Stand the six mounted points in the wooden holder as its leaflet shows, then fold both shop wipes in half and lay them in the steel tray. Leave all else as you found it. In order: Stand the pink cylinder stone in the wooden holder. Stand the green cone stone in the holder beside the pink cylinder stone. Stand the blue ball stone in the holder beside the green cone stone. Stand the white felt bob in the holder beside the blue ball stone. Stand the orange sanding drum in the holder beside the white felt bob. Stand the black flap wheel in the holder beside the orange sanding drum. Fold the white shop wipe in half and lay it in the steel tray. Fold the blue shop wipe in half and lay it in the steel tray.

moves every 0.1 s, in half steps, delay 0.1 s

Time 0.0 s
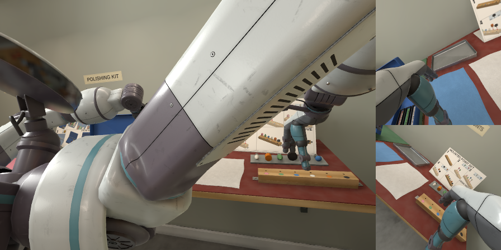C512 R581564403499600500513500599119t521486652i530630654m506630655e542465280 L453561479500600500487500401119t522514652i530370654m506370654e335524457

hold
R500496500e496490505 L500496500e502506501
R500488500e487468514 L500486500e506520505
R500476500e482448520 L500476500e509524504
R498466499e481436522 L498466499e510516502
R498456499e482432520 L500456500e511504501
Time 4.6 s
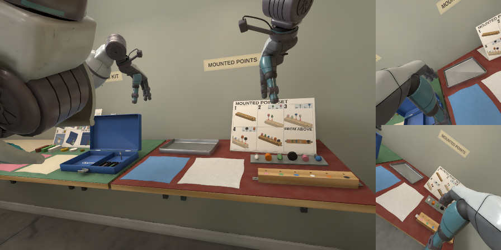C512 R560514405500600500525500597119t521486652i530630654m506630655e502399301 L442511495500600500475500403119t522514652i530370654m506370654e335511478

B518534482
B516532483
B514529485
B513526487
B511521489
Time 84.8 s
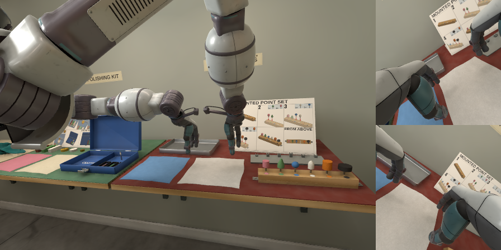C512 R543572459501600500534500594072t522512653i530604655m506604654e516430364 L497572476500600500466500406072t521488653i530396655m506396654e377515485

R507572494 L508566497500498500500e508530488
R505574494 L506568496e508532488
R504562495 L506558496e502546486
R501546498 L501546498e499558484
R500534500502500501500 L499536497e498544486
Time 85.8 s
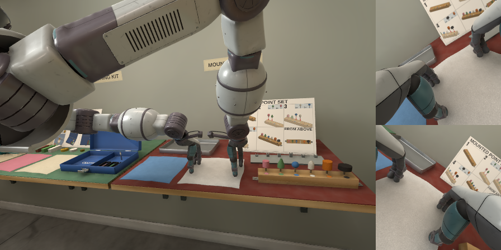C512 R545595457500600500534500594072t522512653i530604655m506604654e527452362 L499594475500600500466500406072t521488653i530396655m506396654e378531480

hold
R500504500
R500502500 L500502500500500500500
hold
hold
Rt500504500i500497500m500497500 L502502501t500496500i500503500m500503501
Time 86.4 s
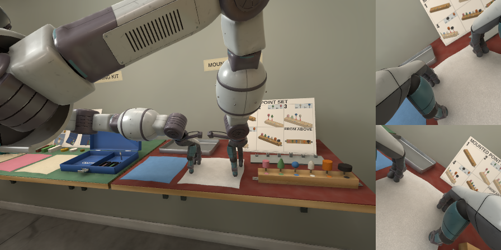C512 R545595457500600500534500594072t521512653i530604655m506604654e527452362 L499594475501600501466501406072t521488653i530396655m506396654e378531480

Rt500506500i500495500m500495500 Lt500495500i500504500m500505500
Li500505500
Rt500505500i500495500m500495500 Lt500496500i500505500m500505500
Rt500505500i500495500m500495500 Lt500496500i500505500m500505500
Ri500495500m500495500 Li500505500m500505500
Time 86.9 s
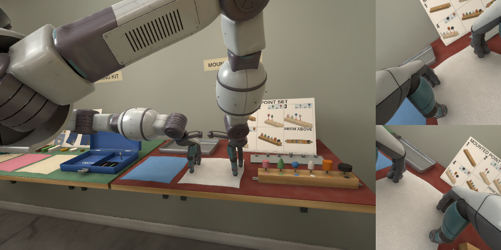C512 R545595457500600500534500594064t521515653i530599655m506600654e527452362 L499594475501600501466501406063t521484653i530402655m506399654e378531480

Rt500505500i500495500m500495500 Lt500496500i500505500m500505500
Ri500495500m500495500 Lt500496500i500506500m500505500
Rt500505500i500495500m500495500 Lt500496500i500506500m500505500
Rt500505500i500495500m500495500 Lt500496500i500506500m500505500
Rt500505500i500494500m500495500 Lt500496500i500506500m500505500
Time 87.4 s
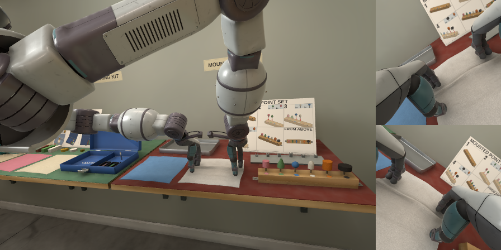C512 R545595457500600500534500594055t521518653i530592655m506595654e527452362 L499594475501600501466501406054t521480653i530409655m506403655e378531480

Rt500505500i500494500m500495500 Lt500495500i500506500m500505500
Rt500505500i500494500m500495500 Lt500495500i500507500m500505500
Rt500506500i500494500m500495500 Lt500495500i500507500m500505500
Rt500506500i500493500m500495500 Lt500495500i500508500m500505500
Rt500506500i500493500m500495500 Lt500495500i500504499m500505500
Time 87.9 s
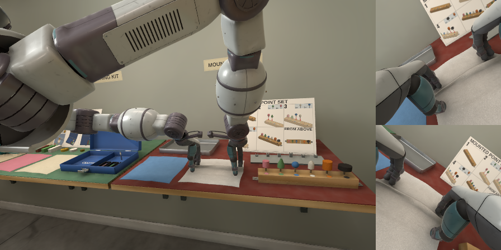C512 R545595458500600500534500594044t521522654i530585655m506587655e527452362 L499594475501600501466501406041t521475654i530416656m506410655e378531480

Rt500506500i500492499m500495500 Lt500495500m500505500
Rt500506500i500496499m500495500 Lt500494500m500505500
Rt500506500m500495500 Lt500494500m500505500
Rt500507500m500495500 Lt500494500m500506500
Rt500507500m500495500 Lt500493500m500506500
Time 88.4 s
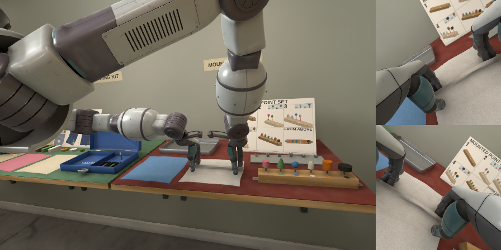C512 R545595457500600500534500594031t521528654i530579655m506580655e527452362 L499594474501600500466501406030t521469654i530419655m506417655e378531480

Rt500508499m500495500 Lt500492499m500506500
Rt500503499m500495500 Lt500495499m500506500
Rm500495500 Lt500497499m500506500
Rm500495500 Lm500506499
Rm500494500 Lm500506500
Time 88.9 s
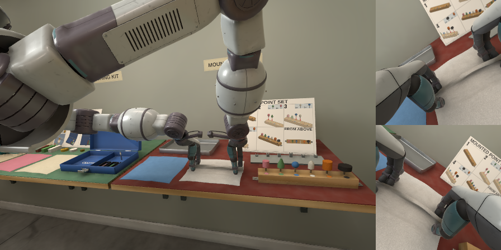C512 R545595457500600500534500594025t521531653i530579655m506573655e527452363 L499594474501600500466500406022t521465654i530419655m506425655e378531480

Rt500502500m500494500 Lm500506500
Rm500494499 Lm500505500
Rt500508499i500496499m500498498 Lt501494499i500503500m500502499
Rt501518496i500489497m500495497 Lt501484496i500510497m500505497
Rt502526492i500484495m500494496 Lt502476493i500515496m500507496
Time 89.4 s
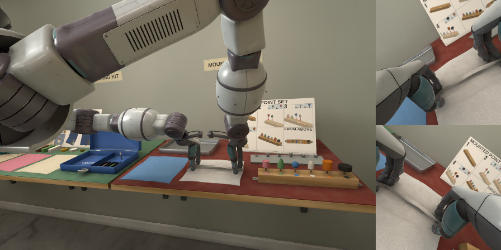C512 R545595458500600500534500594020t521532653i530579654m506567654e527452362 L499594475501600501466501406018t521464653i530420655m506431655e378531480

Rt503525492i500486495m501493497 Lt502477492i500515495m500508496
Ri500491497m501494498
Lt501487495i500509497m501505498
Rt501512496i499491497m500495498
Rt501513496i499490497m500494498 Lt501486495i499510497m501506499
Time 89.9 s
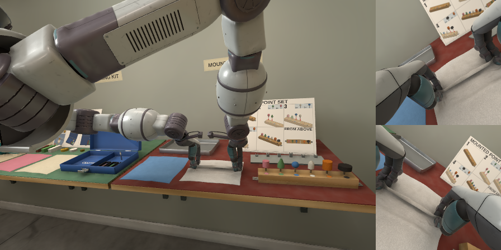C512 R545595458500600500534500594000t523549649i530568652m507562652e527452362 L499594475500600501466501406000t523448650i530430652m506436652e378531480

R500500500t501514496 Lm500506498
Ri500489496m500493497 Li499511497m500507498
R500498500t502516494i500488496m500492497 L500498500t501484494i500512496m500507497
R500492500 L498492499
R500478500500498500500i499487495 L500478500m500507497
R498458499t501517494i499487495m501493497 L500460500t501483493i500512495
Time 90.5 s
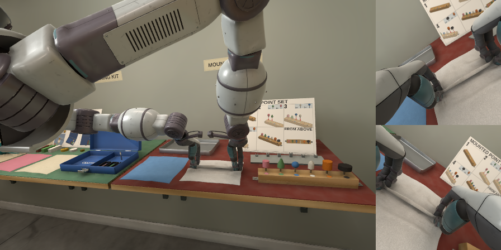C512 R545595457500600500534500594000t523550650i530567653m505560653e527451362 L499593475501600501466501406000t523449650i530430653m506437653e378531480

R498442499500498500500 L501442498500502500500e502468510
R497432501500496500500 L501432498499504502500m501507497e501462512
R497438501t501519493i499486495m502493497 L503436499499504502500e502466510
R500452500498498499500 L502452501e501476507
R500472500 L502472501t501482493i499513495e500484504
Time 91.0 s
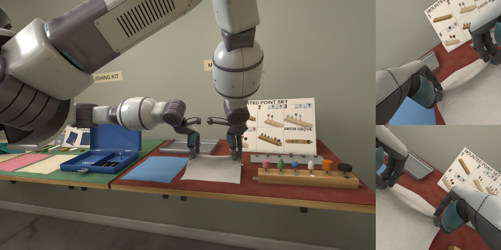C512 R544580458500600501531499595000t523549651i530567653m505559653e521439361 L499579474500600500464500407000t523449651i530430653m506438653e378524482

Ri499485494
Rt501520492
hold
hold
hold
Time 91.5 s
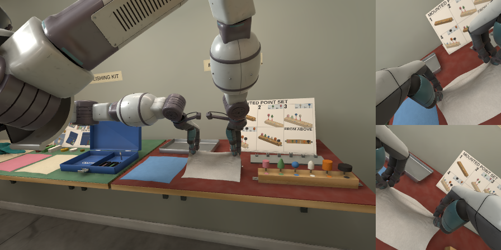C512 R544576458500600500531500595000t523549652i531566654m507559654e519435362 L499575474500600500464500407000t523449651i530430653m506438654e378522483

hold
R500486500 L500486500
R500468500 L500468500
R500442500 L500440500e499464508
R498422499 L498422499e503426512
R498410499 L500410500e503416512
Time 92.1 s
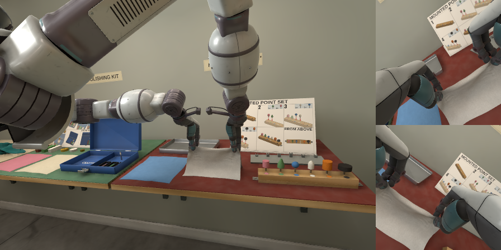C512 R544570458500600500531500595000t523549652i531566654m507559654e515429362 L500569474500600500464500407000t523449651i529430653m506438654e379518484

R498414499 L500414500e503418508
R500436500 L500436500e499428506
R502456501 L501456503e498446504
R502484501 L502482501e497480503
L502494501e500494500
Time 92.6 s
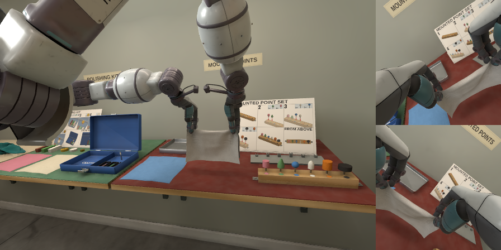C512 R544551457500600501531499595000t523549652i531566654m507559654e503414363 L499550474500600500464500407000t523449651i529430653m506438654e379499486

hold
R500498500
hold
hold
hold
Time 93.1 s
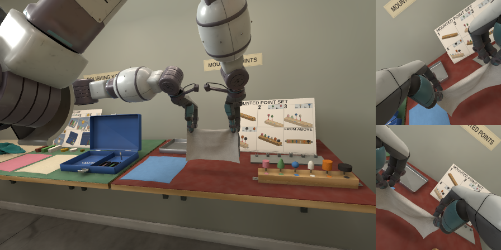C512 R544550458500600500531500595000t523549652i531566654m507559654e503413363 L499549474500600500464500407000t523449651i529430653m506438654e379498486

R500500500
hold
hold
hold
B500499500
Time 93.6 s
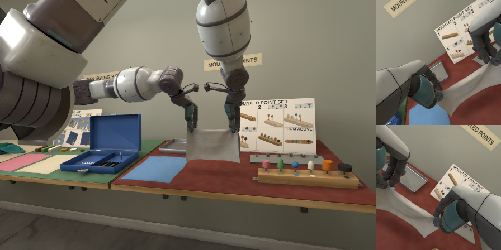C512 R544550458500600500531500595000t523549652i531566654m507559654e503413363 L499549474500600500464500407000t523449651i529430653m506438654e379498486

B500496504
B500489512
B500482520
B500475527
B500471532
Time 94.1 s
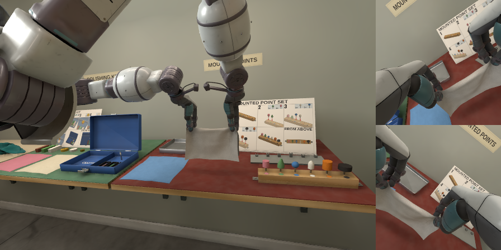C512 R544549462501600500528499596000t523549652i531566654m507559654e506413366 L499548477500600500467500406000t523449651i529430653m506438654e379498485

B500468535
B500467536
B500467535
B500471532
B500476527
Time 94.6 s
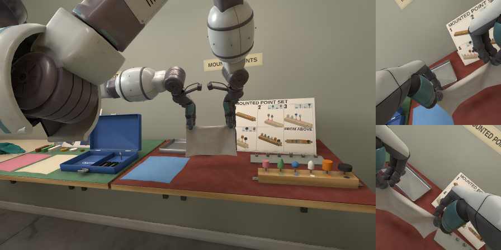C512 R545550479500600500515500599000t523549652i531566654m507559654e519413380 L498549489500600500479500402000t523449651i529430653m506438654e378498481

B500482520
B499489512
hold
hold
hold
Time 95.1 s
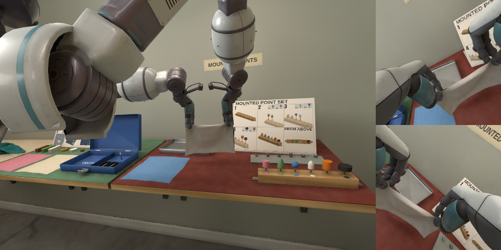C512 R545550488500600500509500600000t523549652i531566654m507559654e525413387 L498549495500600500486500401000t523449651i529430653m506438654e378498479

hold
hold
hold
hold
hold
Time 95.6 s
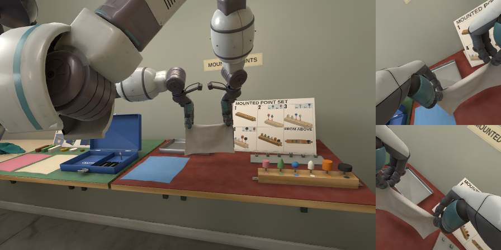C512 R545550488500600500509500600000t523549652i531566654m507559654e525413387 L497549494500600500485500401000t523449651i529430653m506438654e378498479

hold
hold
hold
hold
hold
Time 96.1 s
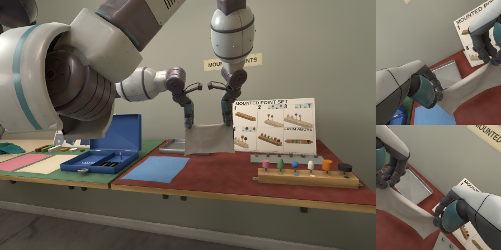C512 R545550488500600500509500600000t523549652i531566654m507559654e525413387 L497549494500600500485500401000t523449651i529430653m506438654e378498479

hold
hold
hold
hold
hold
